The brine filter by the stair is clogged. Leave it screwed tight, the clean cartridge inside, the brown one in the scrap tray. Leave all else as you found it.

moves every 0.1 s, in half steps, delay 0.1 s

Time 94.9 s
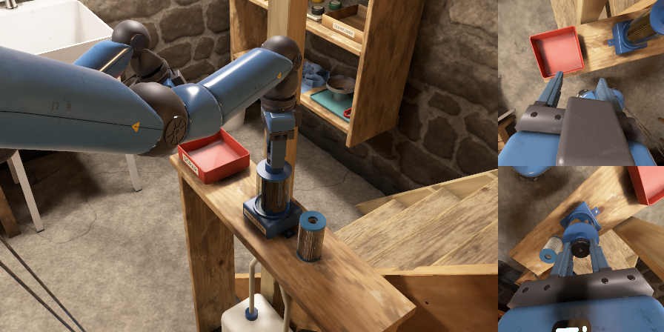C538 R516651444500600500484500599033e469584379 L468650476541591508519500402066e386621421

R500498500500412500500
R500498498500394500500
R500498498500392500500
R500498498500392500500
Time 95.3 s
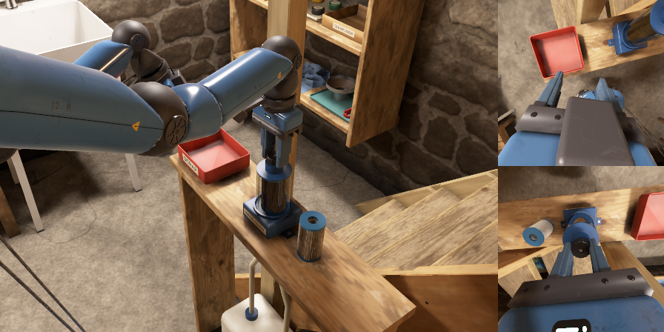C538 R516651444500600500428500569033e469584379 L468650476541591508519500402066e386621421

R500496498500392500500
R500496498500392500500
R500496498500390500500
R500496498500390500500
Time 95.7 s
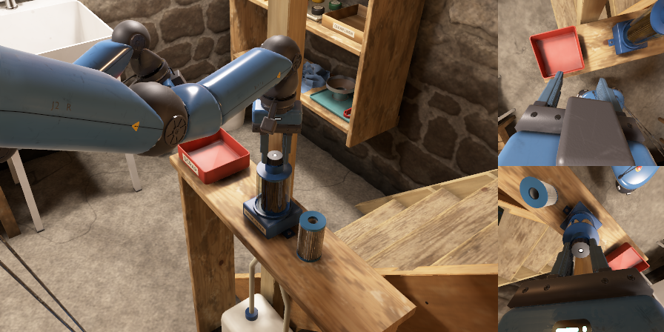C538 R515651444500600500400500494033e469584379 L467650476541591508519500402066e386621421

R500494498500392500500
R500494498500392500500
R502494498500390500500
R502494498500390500500
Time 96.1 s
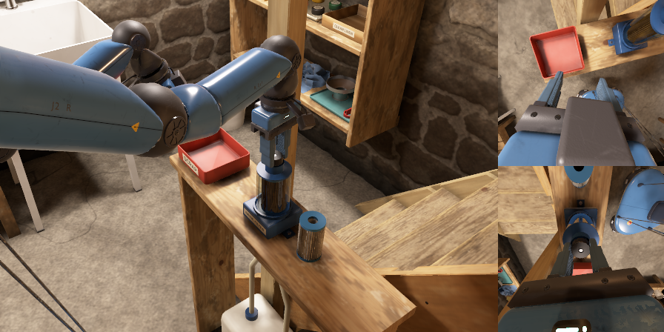C538 R515651444500600500437500422033e469584379 L468650476541591508519500402066e386621421

R502494498500392500500
R502494498500392500500
R502492498500390500500
R502492498500390500500
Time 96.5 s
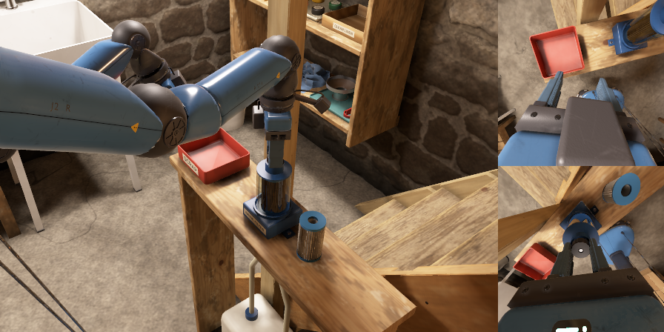C538 R515651444500600500515500401033e469584379 L468650476541591508519500402066e386621421

R502492500500400500500
R502492500500438500500
R502492500500478500500
hold
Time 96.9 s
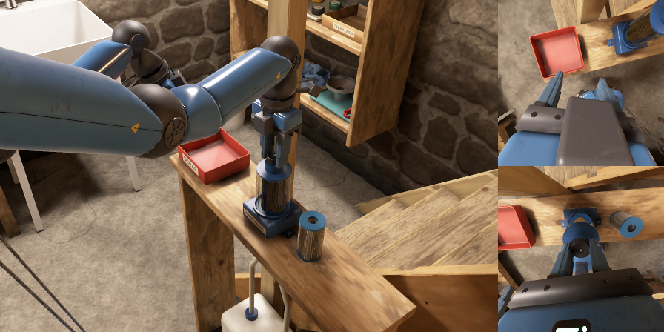C538 R515651444500600500568500426033e469584379 L468650476541591508519500402066e386621421

hold
R502492500500500500510
hold
hold
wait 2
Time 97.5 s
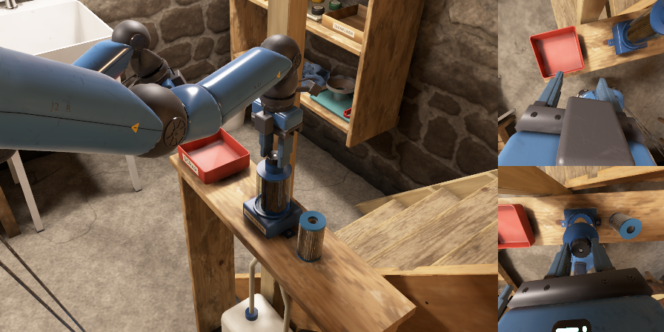C538 R516650444500600500568500427043e469584379 L468650476541591508519500402066e386621421

hold
R500500500500524500500
R500500500500566500500
R498500500500596500500
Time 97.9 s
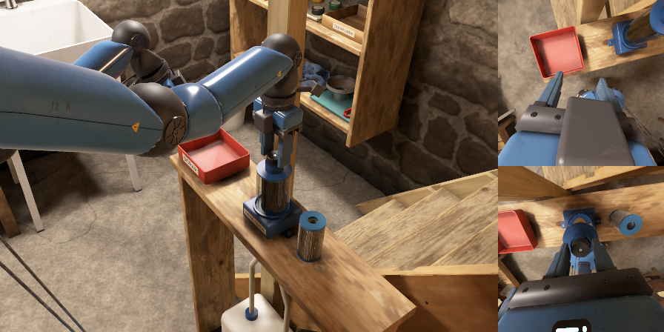C538 R516650444500600500557500418043e469584379 L468650476541591508519500402066e386621421

R498500500500604500500
R498500500500604500500
R500500500500602500500
R500500500500604500500
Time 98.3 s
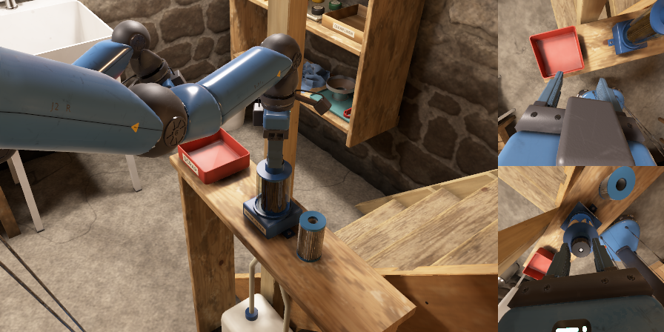C538 R515650444500600500482500402043e469584379 L468650476541591508519500402066e386621421

R500500500500604500500
R500500500500604500500
R500500498500604500500
R500498500500604500500
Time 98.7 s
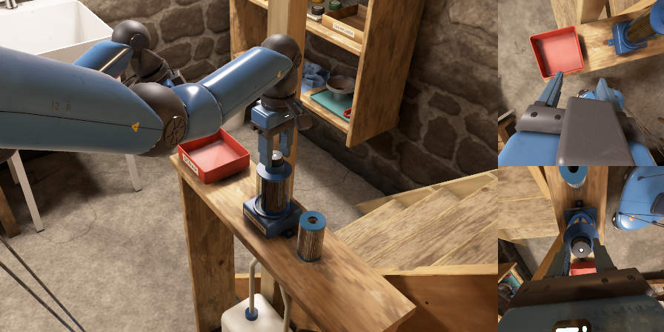C538 R516651444500600500417500444043e469584379 L468650476541591508519500402066e386621421

R498500500500604500500
R498500500500602500500
R500500500500602500500
R500500500500604500500
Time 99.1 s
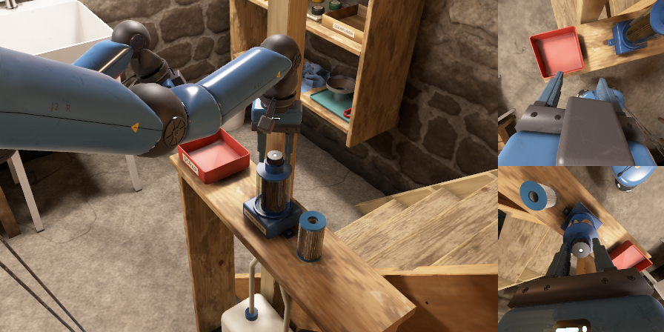C538 R515651444500600500402500519043e469584379 L468650476541591508519500402066e386621421

R500500500500604500500
R498500498500604500500
R500498500500604500500
R500500500500604500500
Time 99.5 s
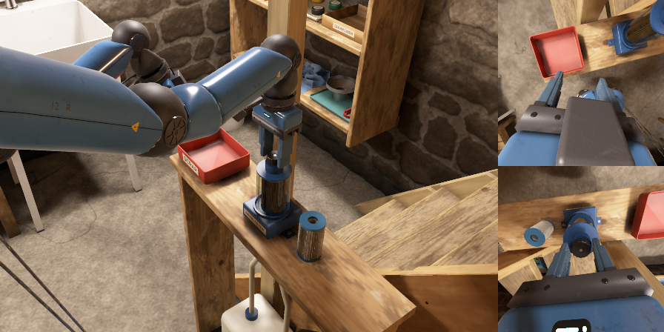C538 R515651444500600500445500583043e469584379 L468650476541591508519500402066e386621421

R500500500500604500500
R498502500500604500500
R500500500500604500500
R500500500500604500500
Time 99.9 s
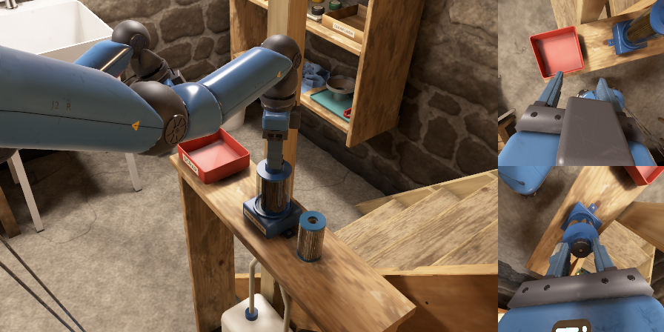C538 R515651444500600500521500598043e469584379 L468650476541591508519500402066e386621421

R500498500500604498500
R498500500500602498500
R498500500500604500500
R500500500502604500500
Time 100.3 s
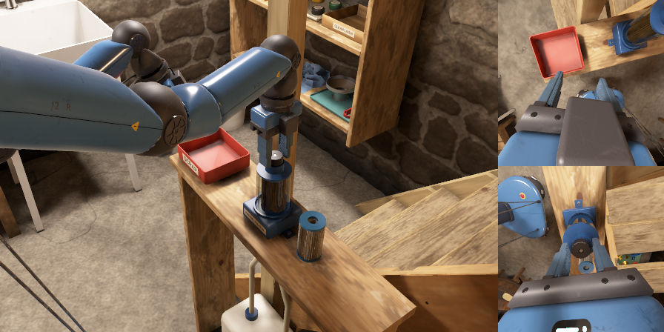C538 R515651444500600500584500554043e469584379 L468650476541591508519500402066e386621421

R500500500500604500500
R500500498500580500500
R500498500500538500500
hold
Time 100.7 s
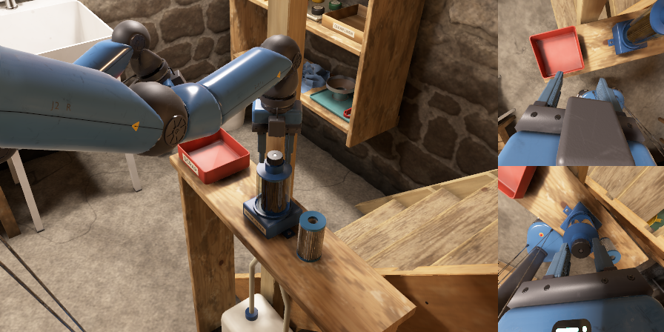C538 R515651444500600500600500492043e469584379 L468650476541591508519500402066e386621421

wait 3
R500500500500500500460
R500500500500500500460
R500498500500500498460
hold
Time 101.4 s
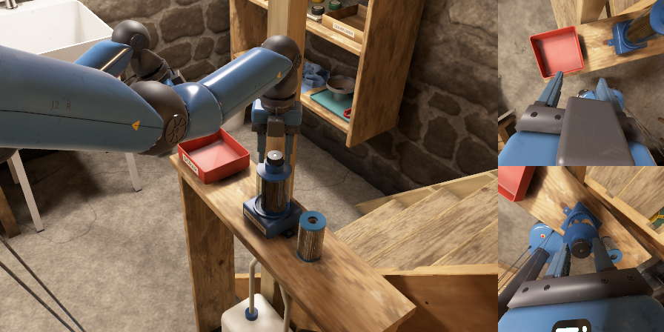C538 R515651444499600500600500491042e469583379 L468650476541591508519500402066e386621421

R500500500500500500490
R500500500500500500490
R500500500500492500490
R500500500500456500500
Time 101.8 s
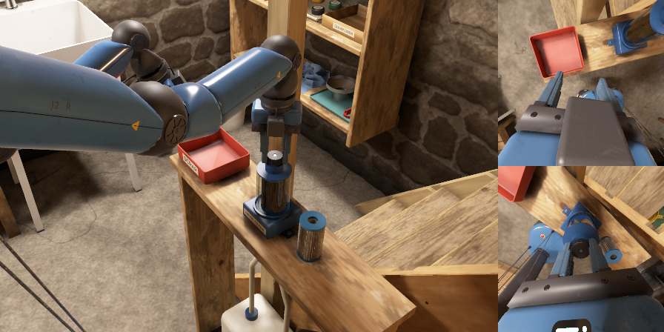C538 R515651444500600500600500491032e469584379 L467650476541591508519500402066e386621421

R500498500500418500500
R500498500500400500500
R500498500500396500500
R500498500500396500500
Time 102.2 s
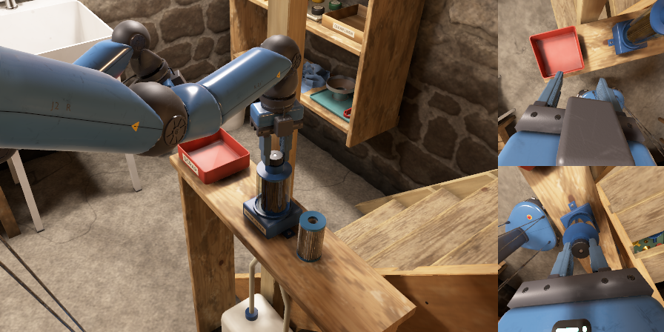C538 R515651444500600500591500542032e469584379 L468650476541591508519500402066e386621421

R500498500500396500500
R500498500500396500500
R500498500500396500500
R500496500500396500500
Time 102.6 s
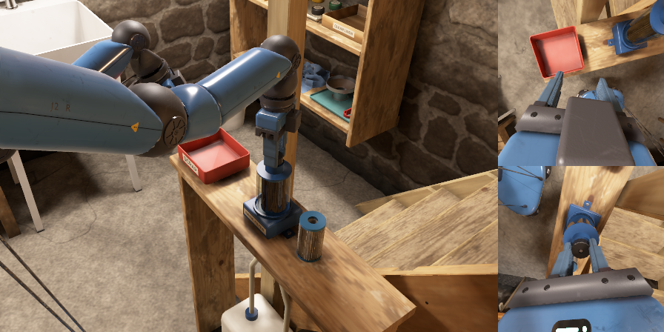C538 R515651444500600500534500594032e469584379 L468650476541591508519500402066e386621421

R500496500500396500500
R500496500500396500500
R500496500500396500500
R500496500500396500500
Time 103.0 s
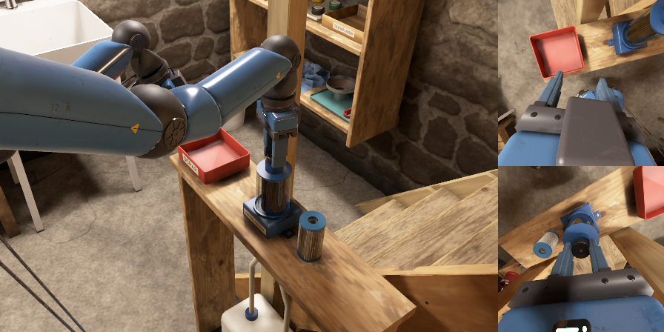C538 R515651444500600500457500590032e469584379 L468650476541591508519500402066e386621421

R500496500500396500500
R500496500500396500500
R500496500500396500500
R500494500500396500500
